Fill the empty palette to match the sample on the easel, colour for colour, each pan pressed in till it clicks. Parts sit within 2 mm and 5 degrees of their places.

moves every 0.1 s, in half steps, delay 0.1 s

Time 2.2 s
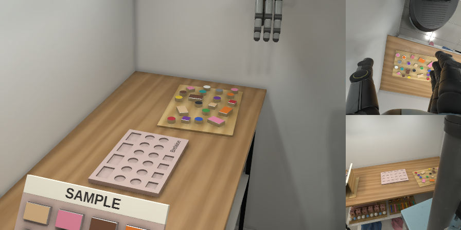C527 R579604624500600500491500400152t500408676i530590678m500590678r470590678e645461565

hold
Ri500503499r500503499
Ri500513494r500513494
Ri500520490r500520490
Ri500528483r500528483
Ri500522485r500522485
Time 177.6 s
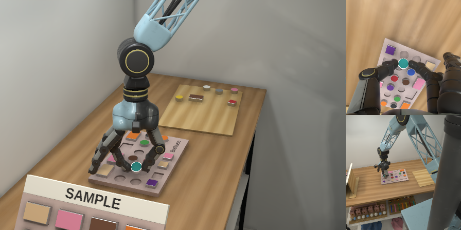C527 R478657489502599487400500491023t500476676i530606671m500522678r470606670e553504524

R466504397485428495500
R473522418487442496500
R481542442490462496500
R490546472494482499500
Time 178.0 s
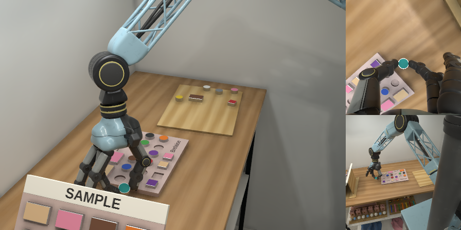C527 R472660470512597481415501447023t500476676i530606671m500522678r470606670e544518525

R498534489t500503499i500499500m500495498
R500518500t500501500i500499500m500498500
Rt500499500i500501500m500501500
R500504502500500500500i500501500
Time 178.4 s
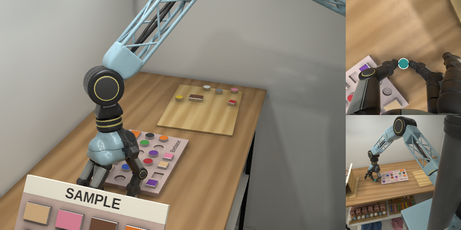C527 R471666468514597480418500443024t500476676i530605671m500523678r470606670e541526524

Rt500498500m500501500
Rm500501500
Rt500496500m500503500
Rt500493500i500506496m500507500r500506496
Rt500492501i500512492m500507500r500512492
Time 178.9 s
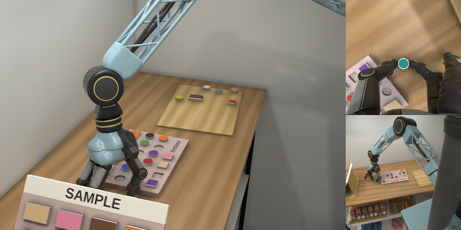C527 R471666467514597480418500443026t500474675i530606671m500524678r470606670e540526524

Rt500492501i500514490m500507500r500513491
Ri500511491r500511492
Rt500495501i500507494r500508494
Rt500499500i500505495m500500499r500506495
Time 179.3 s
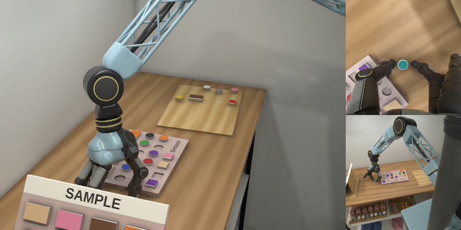C527 R471666468514597480418500443039t500469675i530619661m500531678r470619662e540526524

Rt500503500i500500501m500494499r500499500
R502502500i500493506m500493499r500495504
R502494500t500503500r500495504
R502486500502500502500t500504500i500492506r500498502
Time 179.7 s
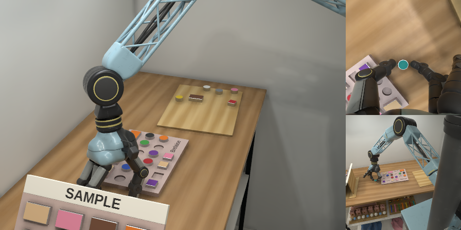C527 R471666468514597480418500443035t500469675i530621660m500527677r470618663e540526524

R500478502509500506500t500499500i500507494m500503501r500505496
R500474502516500511500
R500476500522500516500r500506495
R500480500524500516500r500506494
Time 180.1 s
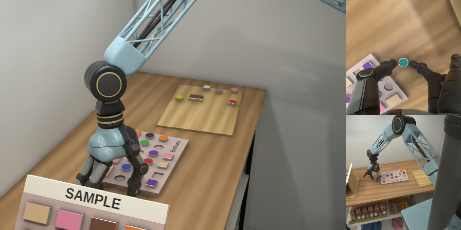C527 R471662468510598486418500443033t500471675i530622659m500527677r470619662e543521520

R500484500520500513500
R498488500514500511500
R500494502
hold
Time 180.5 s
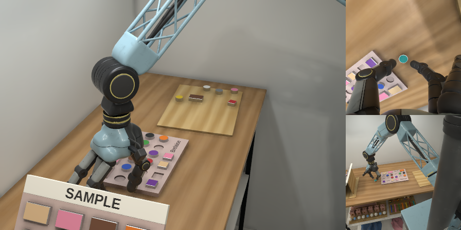C527 R471659468501600499418500443036t500469675i530625657m500528678r470624657e548514509

hold
hold
R502506498
R503516496
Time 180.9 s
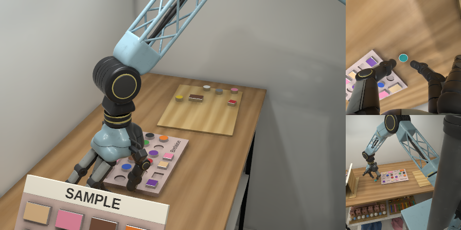C527 R471659468500600500418500443036t500469675i530625657m500528678r470624657e548514508

R503530496
R500536498502500500500
R500532500
R502522498e489516502
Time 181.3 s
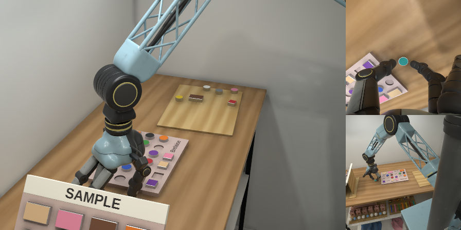C527 R471664468500600500418500443036t500469675i530625657m500528678r470624657e547517507

R502510498e495508507
R502506500e497504504
Rt500500501e498504500
hold
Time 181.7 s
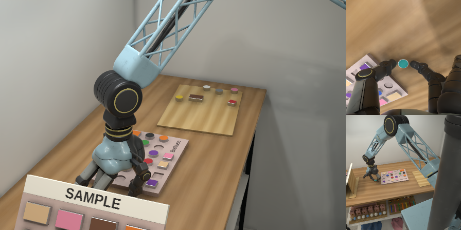C527 R471666468500600501418500443035t500470675i530625657m500528677r470624657e546518507

Rm500501501
Rt500499501
Rt500501501m500500501
R500504500t500505500m500496500
hold
R500506500t500506500m500495500
Rt500506500m500495500
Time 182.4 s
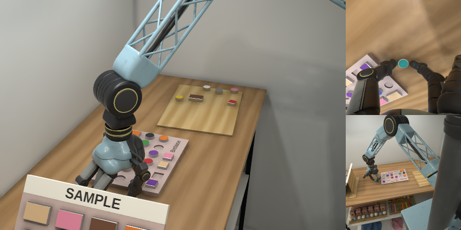C527 R471666468500600501418500443032t500471676i530625657m500526678r470624657e546518507

Rm500496500
Rt500506500m500495500
Rt500502499m500499500
Rt500505498i500497503m500495498r500498502
Ri500494505r500496504
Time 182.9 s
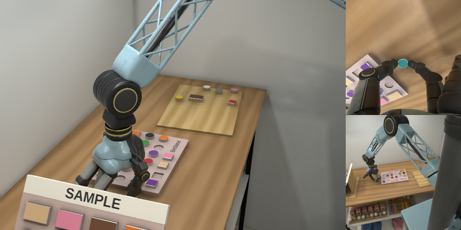C527 R471666468500600501418501443025t500474677i530625657m500522678r470624657e546519507

Ri500493506r500494505
Rt500505499i500494505r500493506
Ri500493505r500492506
Rr500493505
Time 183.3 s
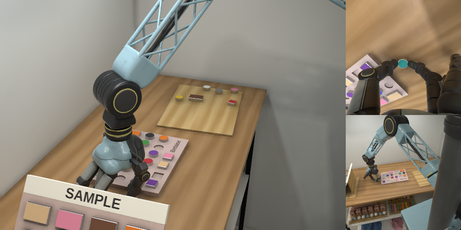C527 R471666468500600501418501443024t500474676i530618662m500521678r470619661e546519507

Ri500495503r500492505
R500504500i500495503r500494504
R500500500
R500492500
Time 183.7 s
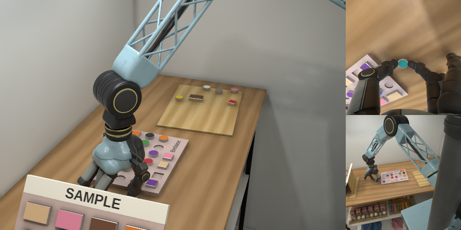C527 R471666468500600501418501443024t500474676i530611667m500521678r470610668e546519507

R500482500
R500474500
R500472500
R500476500
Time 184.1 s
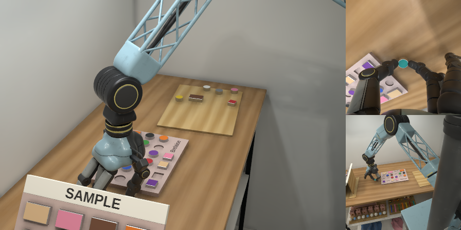C527 R471663468500600501418500443024t500475676i530609668m500522678r470608669e547516508

R503480509
R507484519
R515490543500498498500
R524494563500496498500
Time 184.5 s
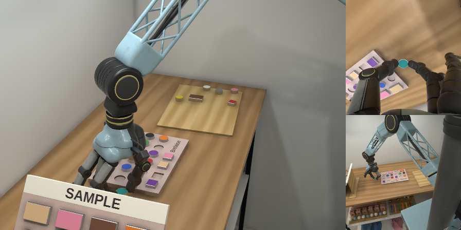C527 R472659470499600501418500443024t500475676i530609668m500522678r470608669e549513509

R528498576500496500500
R526498573498496500500
R521500556500496498500
R512500536
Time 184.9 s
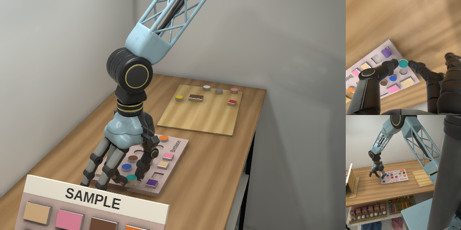C527 R477658483500600500419500441024t500475676i530609668m500522678r470608669e551508518

R506500515
R503502505500500500500
hold
hold
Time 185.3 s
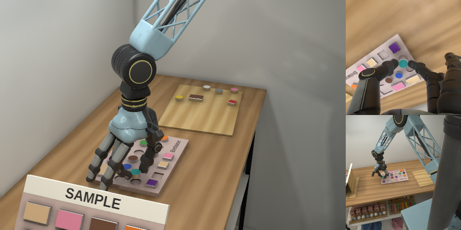C527 R479658488500600500420500440024t500475676i530609668m500522678r470608669e552506520

R500508500
R502518502
R502522500
R500520500t500503499i500499501
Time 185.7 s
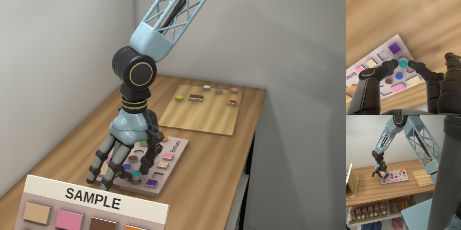C527 R479660488500600500420500440024t500475676i530609668m500522678r470608669e551508520

Rt500501500i500499500m500498500
R500504500t500499500i500500499m500501500
Ri500501499
Rt500499500m500501500
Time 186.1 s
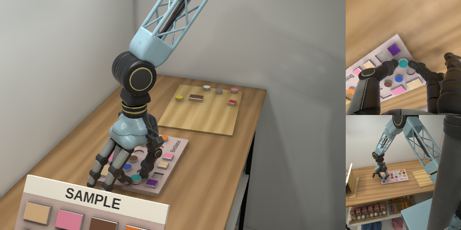C527 R479663488500600500420500440025t500475676i530608669m500523678r470608669e550509520

Rt500498500i500501500m500501500
Rt500496500m500503500
Rt500495500
Rm500504500
R500502500t500496500
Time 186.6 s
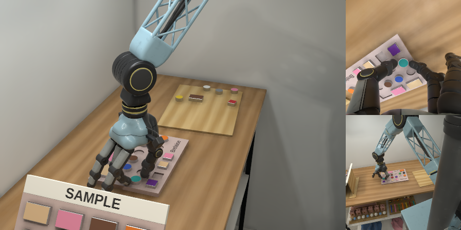C527 R479663488500600500420500440030t500472676i530610668m500525678r470608669e550509520

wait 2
R500500500i500515489m500501500r500516488
R500492500t500503499i500511492m500496499r500512491
R504484503i500503498r500504497
R514478511503500494500i500495504r500494504
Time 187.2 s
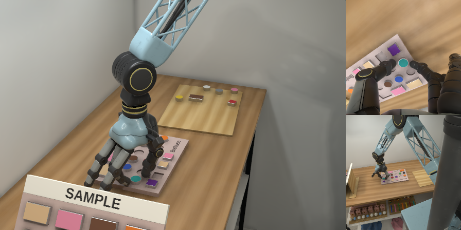C527 R479662488500600500420500440034t500469675i530619661m500526677r470619662e550509520

R523480518508500491500t500502500i500492506m500498500r500495504
R521498518508500491500t500499501i500508494m500504501r500507495
R514516511505500493500r500508494
R507526505r500508493
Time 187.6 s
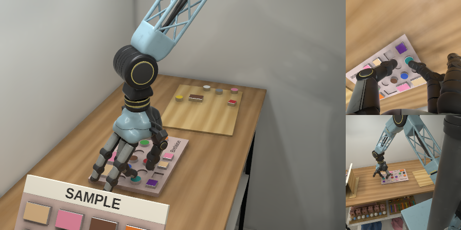C527 R482659491504600504420506440028t500472675i530616665m500523677r470616663e552506520

R504522503
R504522503m500503503
Rm500503503
hold
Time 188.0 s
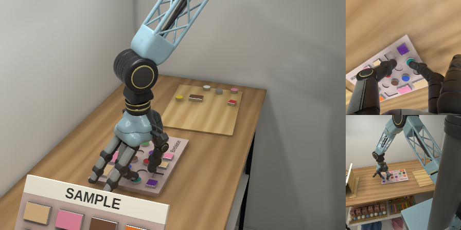C527 R483661491505600504420506440030t500471676i530623659m500524675r470624657e551508519

Rm500504504
R505516505t500497500m500510505
R505502505m500511506
R505488505m500512506
R505484507498500502500m500512505
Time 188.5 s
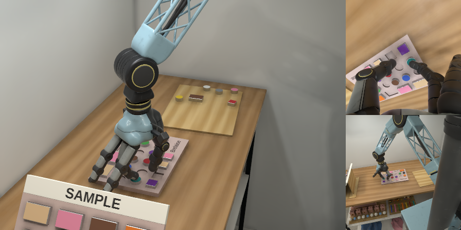C527 R483660492505600504420507440034t500469676i530623659m500526677r470624657e552507520

R506484513494498509500
R515486545492492509500m500499498
R524488575495488505500m500495497
R534492603498484502500m500494497
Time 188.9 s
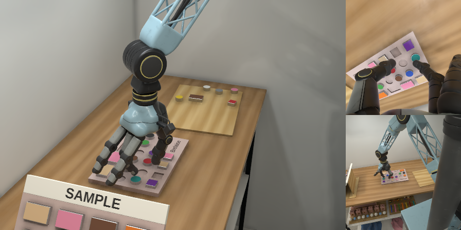C527 R485657497500600501422501437043t500468676i530623659m500534680r470624657e555503524

R539492618498482500500m500497499
R542494625500482500500
R540496626500482500500
R540498622500482500500
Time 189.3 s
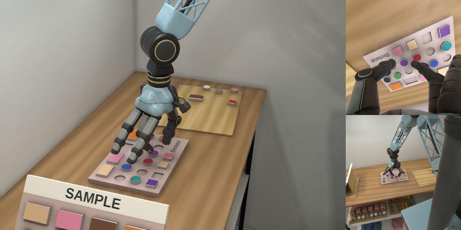C527 R493656521499600500431500428039t500468676i530623659m500530678r470624657e561497539

R540498624500482498500
R542498627500482498500
R542500625500480500500
R542500625500480500500
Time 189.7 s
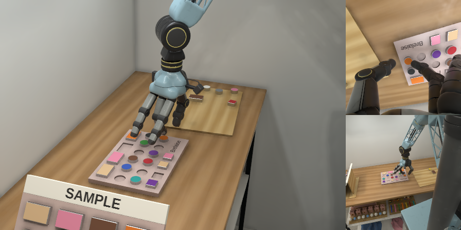C527 R501656547500600500442500419039t500468676i530623659m500530678r470624657e568494556

R540502624500482500500
R540502624500482498500
R542504625500482498500
R542504627500482500500e547510583
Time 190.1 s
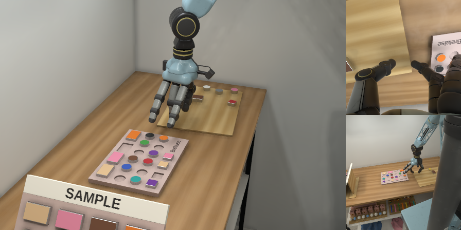C527 R510656573500600500454500411039t500468676i530623659m500530678r470624657e576494573

R540504624500482500500e549512581
R540506624502480500500e550514575
R541506620502482500500
R537506608500484500500
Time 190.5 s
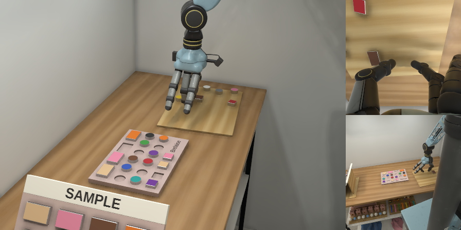C527 R518657598500600500467500406039t500468676i530623659m500530678r470624657e586496589

R530504590500486500500
R520504564500490500500
R513502543502494500500
R509502522
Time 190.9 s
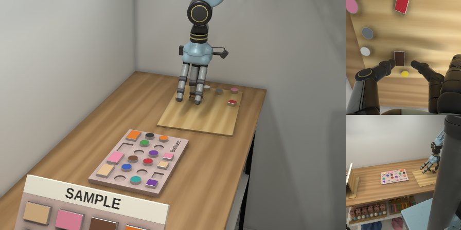C527 R523658615500600499475499403039t500468676i530623659m500530678r470624657e595499601

hold
hold
hold
R500506500
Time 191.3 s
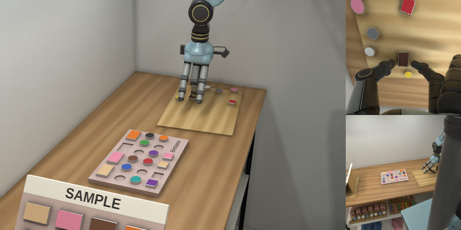C527 R524658617500600500476500403039t500468676i530623659m500530678r470624657e596500602

R500514500
R500526500
R500530500
R500528500
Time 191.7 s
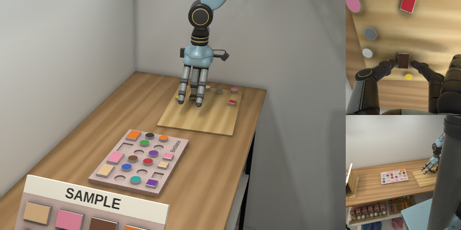C527 R524662617500600500476500403039t500468676i530623659m500530678r470624657e594501602

R500518502500500500500
R500510500
hold
Rt500503500m500497500
Rt500504500m500496500
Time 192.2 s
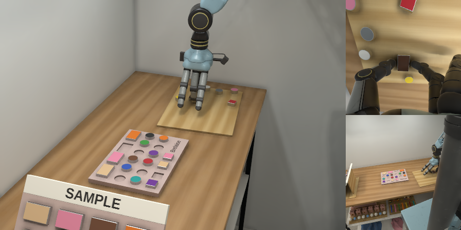C527 R524664617500600500476500403039t500468675i530623659m500530678r470624657e592503603

hold
Rt500504500m500496500
Rt500504500m500496500
Rt500504500
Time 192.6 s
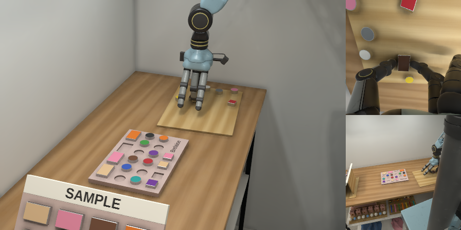C527 R524664617500600501476501403035t500470676i530623659m500527678r470624657e592503603

Rt500504500m500496500
Rt500504500m500496500
Rt500504500
Rt500500501m500501500
Rt500503499i500501499m500496499r500499501
Rt500504499i500497503m500494499r500496504
Ri500494505r500494505
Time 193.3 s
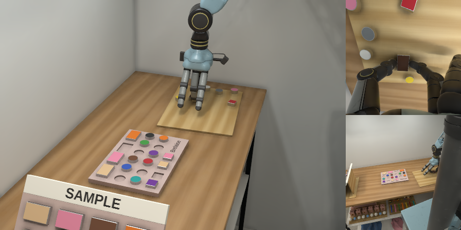C527 R524664618500600501476501403030t500471676i530623659m500525678r470624657e592503603

Ri500493506r500492506
Rt500505499i500494505r500492506
Ri500495504r500493505
Rr500494504
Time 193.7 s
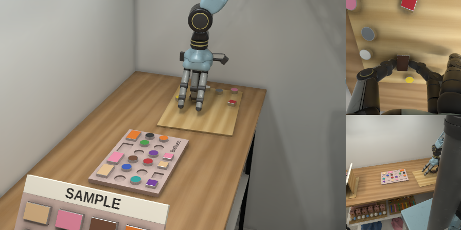C527 R524664617500600501476501403029t500471676i530616665m500523678r470616663e592503603

R500504498r500494504
R500500498r500494504
R500490498
R500480498t500505499m500495498r500495503
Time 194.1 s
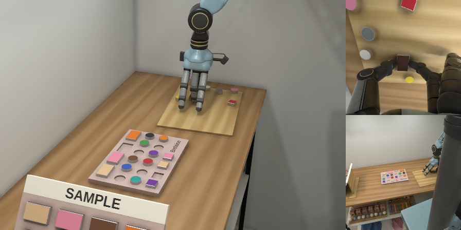C527 R524664617500600501476501403028t500472676i530613667m500523678r470609668e592503603

R498474498500502500500m500494498r500495503
R495476493500504500500
R482480475500514500500
R466486448500528500500
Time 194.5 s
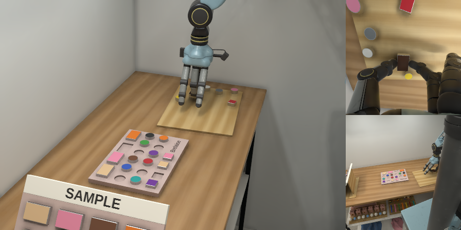C527 R524660617500600500474500403028t500472676i530613667m500524678r470604671e594501601

R448494420500540500500
R437498402500550498500
R433500393500556500500
R429500391500558500500
